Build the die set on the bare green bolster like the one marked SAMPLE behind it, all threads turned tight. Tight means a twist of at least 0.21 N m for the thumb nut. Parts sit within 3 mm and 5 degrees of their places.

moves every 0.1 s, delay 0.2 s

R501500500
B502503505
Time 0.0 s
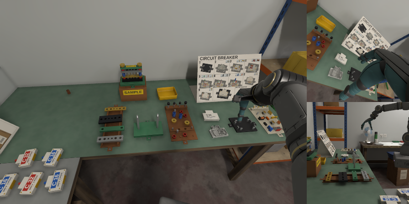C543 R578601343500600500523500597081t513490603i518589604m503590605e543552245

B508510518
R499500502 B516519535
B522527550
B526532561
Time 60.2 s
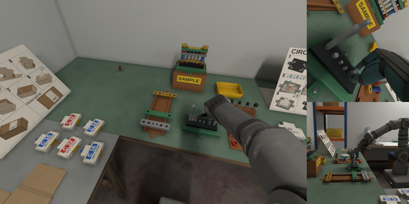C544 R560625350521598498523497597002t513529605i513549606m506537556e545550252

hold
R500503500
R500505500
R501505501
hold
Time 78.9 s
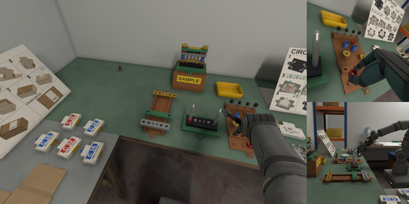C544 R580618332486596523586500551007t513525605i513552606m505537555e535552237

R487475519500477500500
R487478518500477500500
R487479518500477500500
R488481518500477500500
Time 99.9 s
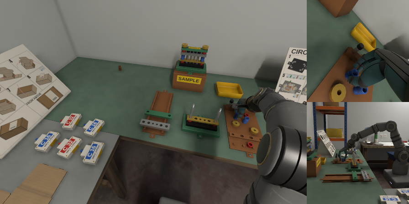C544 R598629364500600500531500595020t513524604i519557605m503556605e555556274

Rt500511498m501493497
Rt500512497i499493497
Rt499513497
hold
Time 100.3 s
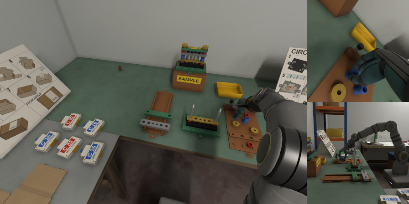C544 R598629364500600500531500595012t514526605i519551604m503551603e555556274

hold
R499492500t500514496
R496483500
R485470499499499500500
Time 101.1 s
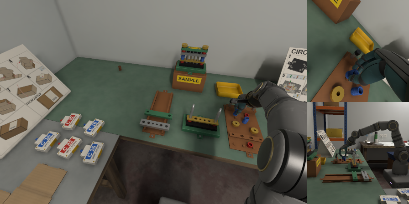C544 R593621363500600500530500595012t512526605i519550603m504551603e552554271

R443464492498498501500
R441467492498497501500
R440469491
R439472491498497501500
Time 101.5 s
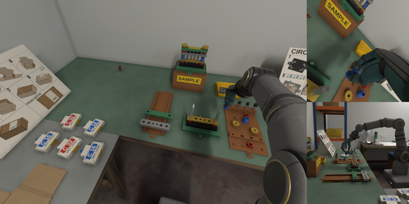C544 R576607360500600498528502596012t512526605i519550603m504551603e549551261

R439475491498497501500
R443481492
R451487493499498500500
R466497495
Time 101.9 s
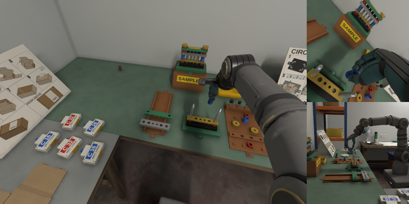C544 R555597357499600496525504597012t512526605i519550603m504551603e547550255

R480504497
R491506499499499501500
hold
hold
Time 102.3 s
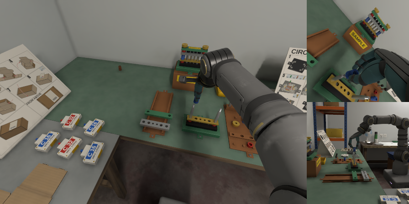C544 R541595355500600496523504597012t512526605i519550603m504551603e546550253

hold
R501500501499500500500
R501501501497500499500
R501503502496500499500
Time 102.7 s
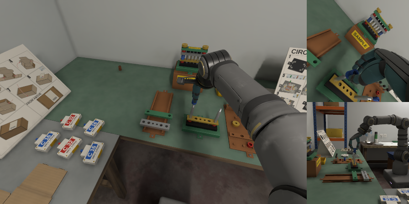C544 R540596355499600495523505597012t512526605i519550603m504551603e546550253

R501505502496500499500
R501511502
R501518501
R501525500
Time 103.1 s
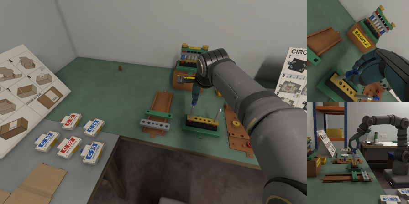C544 R540597355500600491523509597012t512526605i519550603m504551603e546550255

R501530500
R501534500
R500537500
R500533500
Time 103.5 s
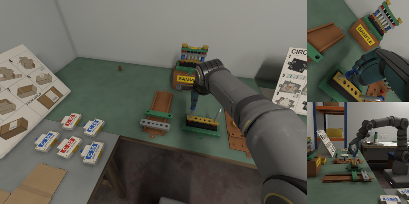C544 R540606355500600490523510597012t512526605i519550603m504551603e545551256

R500526500
R501515500
hold
R501502500
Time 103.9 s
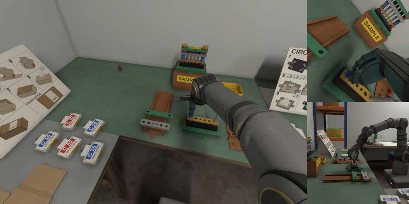C544 R540617355500600490523510597012t512526605i519550603m504551603e545551257

hold
hold
Rt500507498i500497499m500497499
Rt499500500i500499500m500499500
Rt500499500i500501500m500501500
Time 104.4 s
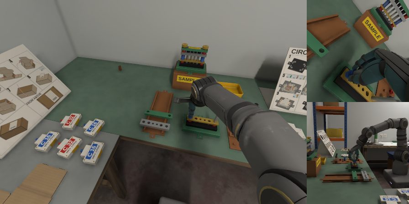C544 R540618355500600490523510597012t512526605i519550603m504551603e545551258

Rt500499500i500502500m500502500
Rt500499500i500503500m500503500
R501498500t500498500i500503500m500503500
R501491500t500492499i500508501m500508501
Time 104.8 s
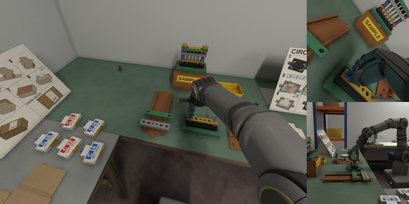C544 R540618355500600490523510597016t512524606i519552603m504553603e545551258

R500481500t501493499m500507502
R500467500t501496499i499505502m500505502
R500457501m500501501
R501459500
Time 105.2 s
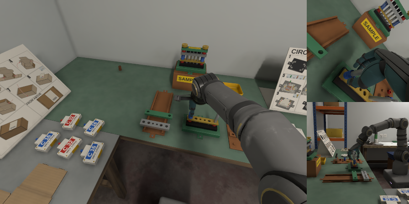C544 R540614355500600490523510597029t512518605i519559604m504560604e545551257

R501468500
R501481500
hold
hold
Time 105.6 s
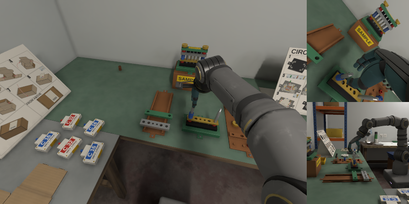C544 R540601355500600490523509597030t513518605i518560606m504560605e546550256

hold
hold
R505493501t500499500i500501500m500501500
R511487501
R528487501501500500500
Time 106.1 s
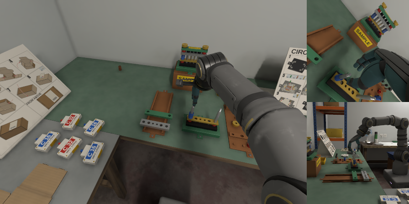C544 R540600355500600490523510597030t513518605i518560606m504560605e546550256

R544491501502500500500
R559500501
R565508501503500500500
R567515502503500500500
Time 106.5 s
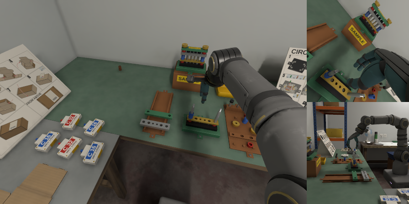C544 R550596356500600491523508597032t513517605i518561606m504561605e546550255

R567519502503500500500
R566523502503500500500
R565526501503500499500
R563529501503500499500
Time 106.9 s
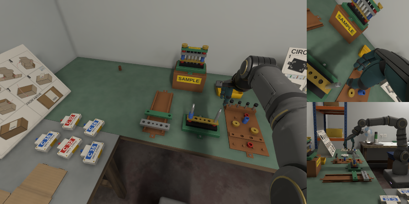C544 R572601357500600494523505597032t513517605i518561606m504561605e548551257

R561532501503500499500
R556535501503500500500
R550536501
R535532501e510508522
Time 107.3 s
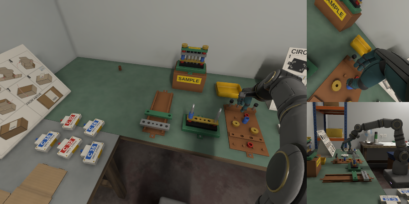C544 R594611357500600498522502597032t513517605i518561606m504561605e551552264

R521525500
R509516500501500499500
hold
hold
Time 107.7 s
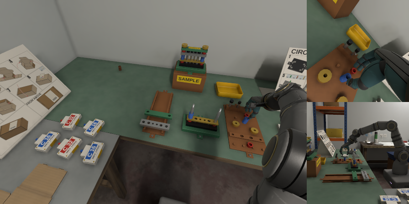C544 R606621358500600499523501597032t513517605i518561606m504561605e556554272

hold
hold
R500506500
R500513500500500501500
R500518500
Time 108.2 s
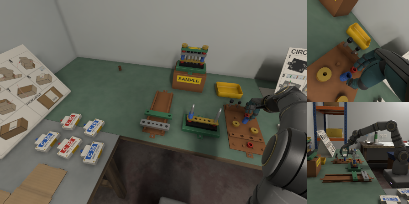C544 R606622358501600500523500597032t513517605i518561606m504561605e556554273

R500517500
R500511500
R500506500
hold
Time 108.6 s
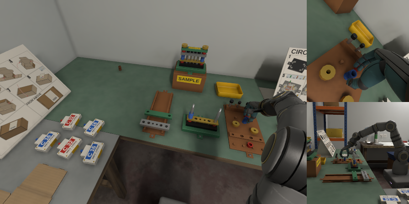C544 R606628358500600500523500597032t513517605i518561606m504561605e557555274

hold
hold
Rt501507500i500495500m500496501
Rt500508500i501495500m499494499
Rt500509499i501492498m499492497
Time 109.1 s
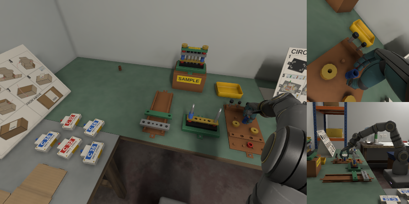C544 R606629358500600500523500597032t513517605i518561606m504561605e557555274

Rt501510499i500492498m500492497
Rt501510499i500492498m500493497
Rt501509499i499492498m501493497
Rt501512497m501493496
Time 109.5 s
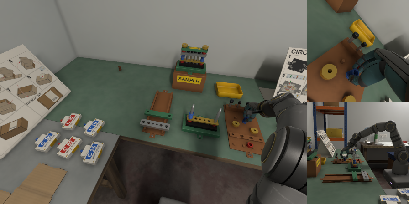C544 R606629358500600500523500597014t513526604i519553604m503553603e557555274

Rt500512497
Rt499513497i499494498
Rm500494498
hold
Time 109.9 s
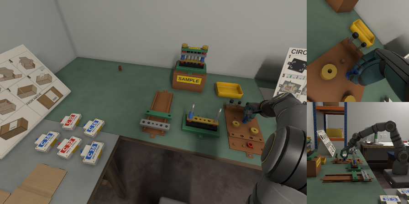C544 R606628358500600500523500597012t514526605i518551604m504551602e557555274

hold
hold
R499493500
R495483499
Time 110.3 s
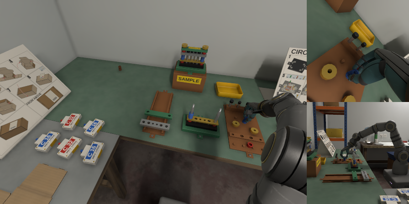C544 R606628358500600500523500597012t513527605i518551604m504551602e557555274

R485470497
R474460495499500500500
R463454493498500500500
R458451492
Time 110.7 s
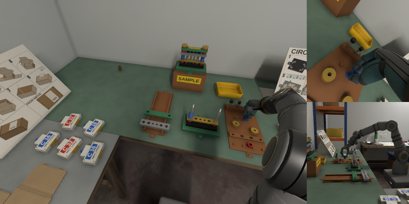C544 R603622357500600500523500597012t513526606i518551604m504551602e555554272

R454451491498500501500
R452453490498500501500
R449456490498500501500
R449460490498501501500
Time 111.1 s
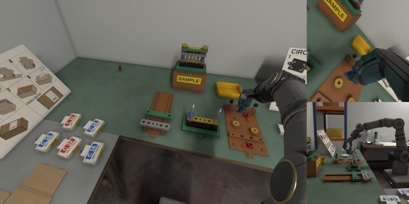C544 R589606354499600498523502597012t513526606i518551604m504551602e551551261

R453471490498501501500
R460483492498500501500
R473498495
R486508497
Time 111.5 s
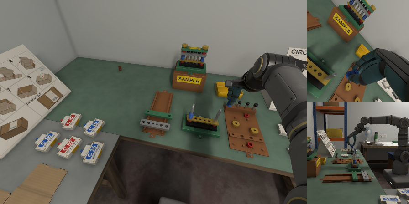C544 R572593351499600496523504597012t513526606i518551604m504551602e549549252

R495510499
R499506500
hold
hold
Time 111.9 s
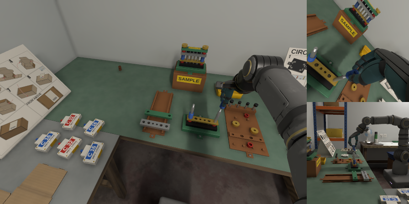C544 R566595349498600495523505597012t513526606i518551604m504551602e549549249

hold
R501501501498500501500
R501502501497500501500
R501505502496500501500
R500508501497500501500
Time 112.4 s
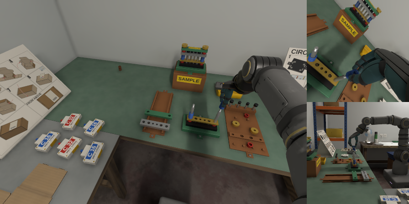C544 R566595349498600494523506597012t513526606i518551604m504551602e549549249

R500514501
R500520501
R501526500
R501529500
